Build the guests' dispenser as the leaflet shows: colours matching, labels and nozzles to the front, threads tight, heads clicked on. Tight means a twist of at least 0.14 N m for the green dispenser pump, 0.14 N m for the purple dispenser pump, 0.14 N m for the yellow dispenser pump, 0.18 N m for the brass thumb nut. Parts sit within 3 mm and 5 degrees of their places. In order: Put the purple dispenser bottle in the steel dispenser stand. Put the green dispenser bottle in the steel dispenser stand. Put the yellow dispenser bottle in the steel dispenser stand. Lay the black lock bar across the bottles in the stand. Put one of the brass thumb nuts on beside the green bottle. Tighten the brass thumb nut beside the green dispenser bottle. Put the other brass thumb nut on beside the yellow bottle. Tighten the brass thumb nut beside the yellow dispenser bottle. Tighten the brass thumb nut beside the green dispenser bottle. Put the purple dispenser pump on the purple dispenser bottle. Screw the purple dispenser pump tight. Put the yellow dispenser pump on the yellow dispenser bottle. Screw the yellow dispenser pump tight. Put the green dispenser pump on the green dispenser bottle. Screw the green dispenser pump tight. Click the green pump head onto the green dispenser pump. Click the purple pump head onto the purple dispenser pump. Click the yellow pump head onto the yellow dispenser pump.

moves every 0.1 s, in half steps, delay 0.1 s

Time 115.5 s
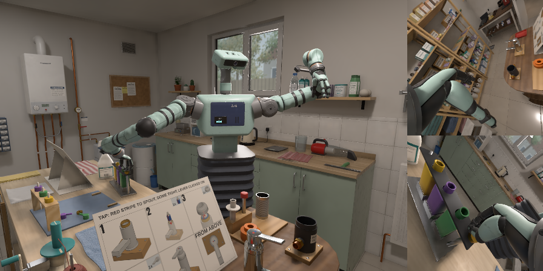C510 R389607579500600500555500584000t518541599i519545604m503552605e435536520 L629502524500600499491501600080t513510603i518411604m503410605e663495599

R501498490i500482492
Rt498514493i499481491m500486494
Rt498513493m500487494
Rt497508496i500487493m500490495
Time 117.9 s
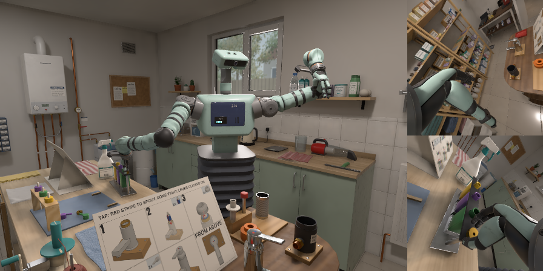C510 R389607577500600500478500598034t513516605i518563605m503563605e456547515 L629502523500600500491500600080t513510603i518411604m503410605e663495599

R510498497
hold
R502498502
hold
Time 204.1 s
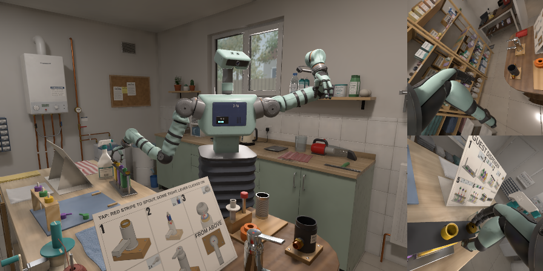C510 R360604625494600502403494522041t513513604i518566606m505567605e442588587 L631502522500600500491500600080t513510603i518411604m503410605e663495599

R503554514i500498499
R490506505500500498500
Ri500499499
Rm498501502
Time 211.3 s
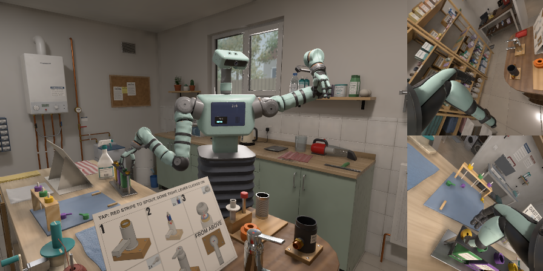C510 R393600574500600499411500455027t512520604i518559605m504559605e469588556 L629502523500600500491500600080t513510603i518411604m503410605e663495599

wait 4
R498498500
hold
hold
R494504503502490500500t500503500i500496500m500496500
R491508507502482502500t500504500i500495500m500495500
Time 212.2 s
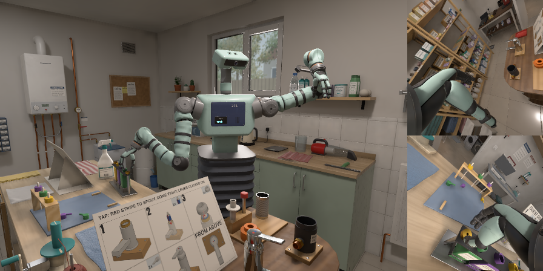C510 R393600574500600499411500455027t512520604i518559605m504559605e469588556 L629502523500600500491500600080t513510603i518411604m503410605e663495599

R492508505500488502500t500504500i500495500m500495500
R498508502500496500500t500504500i500496500m500496500
R500506500t501506499i500495499
R500506500t500501500i500499500
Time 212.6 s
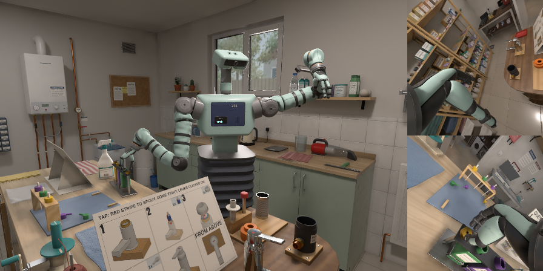C510 R392602575500600500415500447017t513524604i517554605m504554605e468589559 L629502523500600500491500600080t513510603i518411604m503410605e663495599

R500510500t500504499i500497499m500498499
R498514500t500499500i500501500m499500500
R498516500m500501500
R498520500500504498500m500501500e512500497
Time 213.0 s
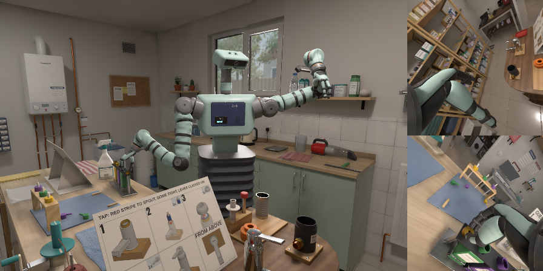C510 R392604575499600500415499447013t513526604i517551605m503552605e469589560 L630502523500600500491500600080t513510603i518411604m503410605e663495599

R496524500500524498500t501503500i500498500m500499500e521490468
R496528500502544498500t501504499i500496499m500497499e526476437
R496528500502532498500e522480454
R496528500t503505499i499496499
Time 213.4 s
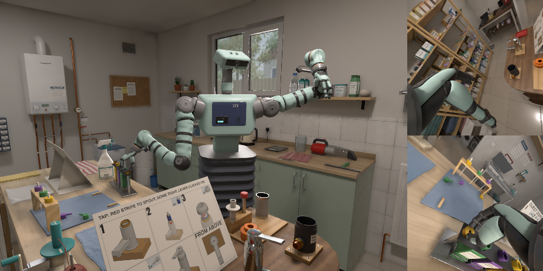C510 R392604575499600499407498463012t510528603i518551605m503554605e470586552 L631502523500600500491500600080t513510603i518411604m503410605e663495599

R496528502502502496500t504506499
Rt504508499i499495499m500496499
Rt504509499
R496528502502502498500t504510498i500494499m501495499
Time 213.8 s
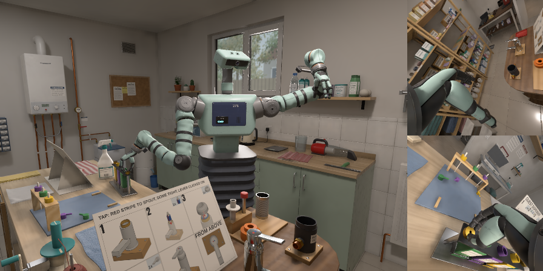C510 R392604575499600500406499467012t509527603i518551604m503553605e470585549 L630502523500600500491500600080t513510603i518411604m503410605e663495599

R496530502500512498500t505511498
R498534502500522496500t505512497i499493498e526490479
R498538500500534496500i499492498e526478461
R498540500502542496500i499493498e533478465
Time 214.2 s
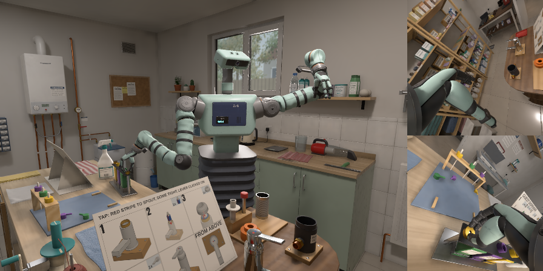C510 R392604575498600500403498476011t508528603i519550604m504554605e471583547 L631502523500600500491500600080t513510603i518411604m503410605e663495599

R498540502502544496500t507510498e535482472
R498540504500542496500t508508499i499495499
R498540504499528494500t509507499
Ri498496499m499494499
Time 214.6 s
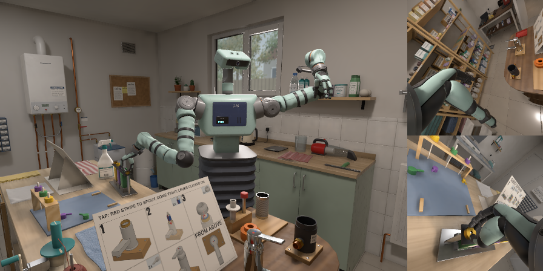C510 R392605574497600500400497507010t503530602i519549604m504555605e475578538 L631502522500600500491500600080t513510603i518411604m503410605e663494599

Rt510505500
R499538506500500496500i498497499
R499534506t509504500i499497499m500495499
R498518504t508500502i499501500m500498500
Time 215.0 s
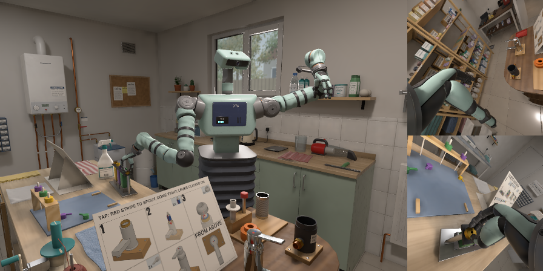C510 R392605574498600501401498511009t502530601i519550604m503555605e475577537 L631502523500600500491500600080t513510603i518411604m503410605e663495599

R496500502t507490503i499509501m500505500
R498484500t505484503i499515501m500510500
R500470500t506483502i500515501m500510500
R502456500t506489501i500509500
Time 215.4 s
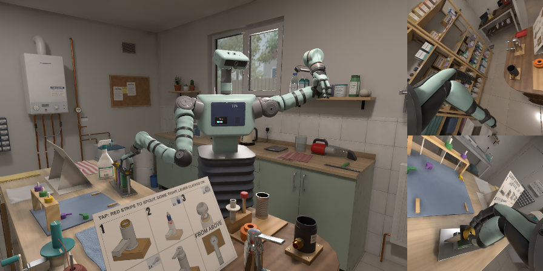C510 R392604574500600501401500511022t508523604i518557605m503559605e474576535 L629502523500600500491500600080t513510603i518411604m503410605e663495599

R504448500t505495500i500503500
R502428500500510500500
R498412500500522500500
R496418500500538500500
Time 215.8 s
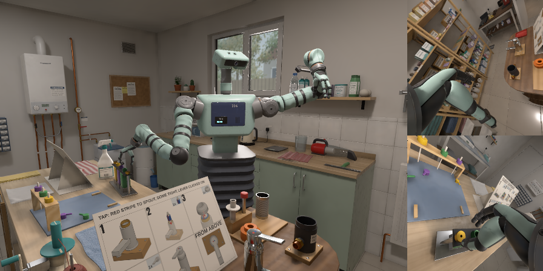C510 R392591574500600500401500515040t513513604i518566605m503566605e469571530 L630502523500600500491500600080t513510603i518411604m503410605e663495599

R496430500500550498500
R496440500500554500500
R498448502502552500500t499500500
R500460502502540500500
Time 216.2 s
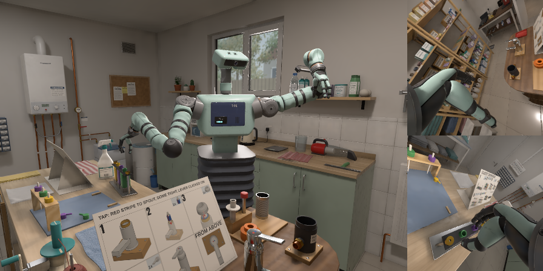C510 R392575574500600500412500547040t513513604i518566605m503566605e464559521 L629502523500600500491500600080t513510603i518411604m503410605e663495599

R498472500500526500500
R498486500500514500500
hold
hold
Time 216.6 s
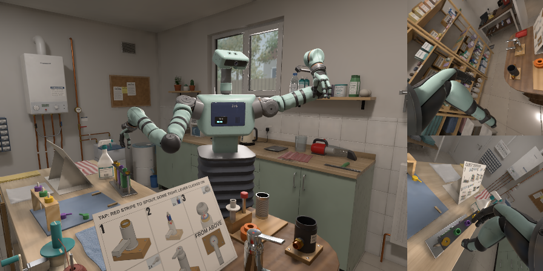C510 R392569574500600500424500565040t512513604i518566605m503566605e462554518 L630502523500600500491500600080t513510603i518411604m503410605e663495599

hold
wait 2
R498500502
hold
hold
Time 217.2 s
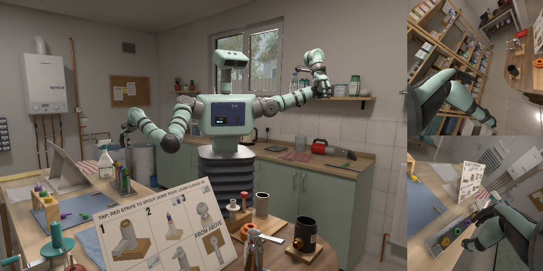C510 R392570574500600500424500565040t512513604i518566605m503566605e462554518 L629502523500600500491500600080t513510603i518411604m503410605e663495599

hold
B499498496
B494494483
B487488466
B481483451
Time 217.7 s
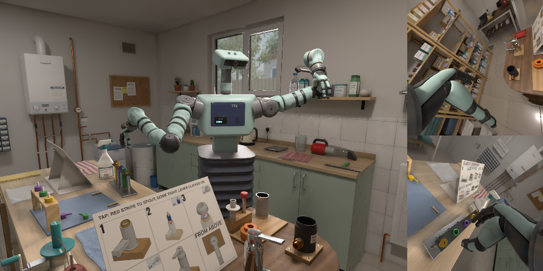C510 R391569577499600501426499567040t512513604i518566605m503566605e459554520 L628502521500600500493500600080t513510603i518411604m503410605e662495597

B478480442
R491502511 B477478439
B478479442
B482483452
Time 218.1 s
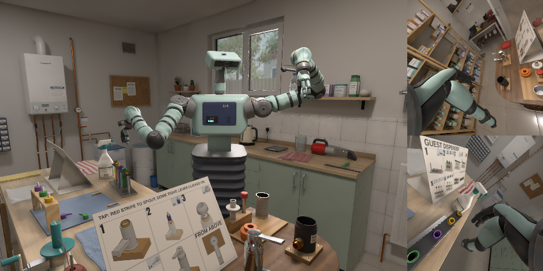C510 R380570611500600500438500579040t512513604i518566605m503566605e438554542 L603502516500600500510500599080t513510603i518411604m503410605e652495584

B488488466
B494494483
B498499493
B500501493
